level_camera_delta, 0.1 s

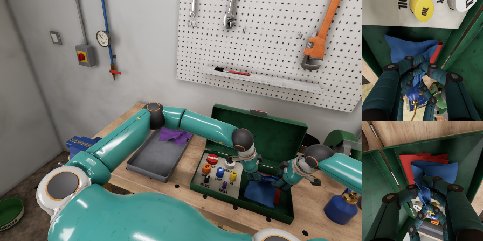R 398 575 483, -5 92 39, -44 33 -83, 0, tips 0 -6 143, 12 7 145, -12 8 145. L 324 575 511, 48 86 17, 23 -32 92, 0, tips 0 6 143, 12 -6 145, -12 -6 145. Base. Camera 665, 3 55 83, 100 -5 0

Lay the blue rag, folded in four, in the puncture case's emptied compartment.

R494507490502500501500t500515492i500487494m500488495 L494507490502499500501t500484491i500513494m500512494 B500500500
